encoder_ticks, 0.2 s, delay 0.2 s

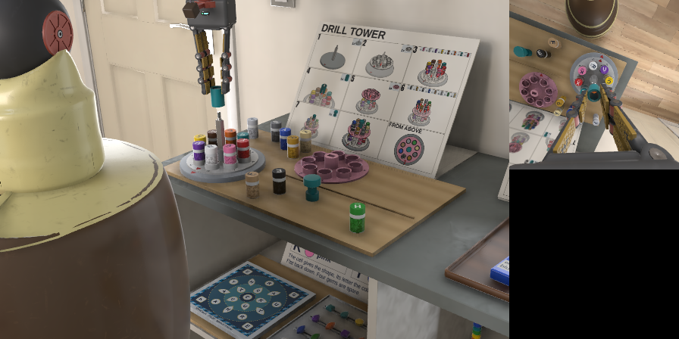R joints -24 15 33 90 0 43 1, 545 233 197, 0 0 -100, -39 92 0, 26. Torso joints 305. Base. Camera -297 -745 550, 64 66 -40, 71 -71 -5
1772,2214,2422,3070,2047,2534,2065,26,305,0,0,2048

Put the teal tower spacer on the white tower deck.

1772,2226,2431,3068,2047,2515,2065,19,305,0,0,2048
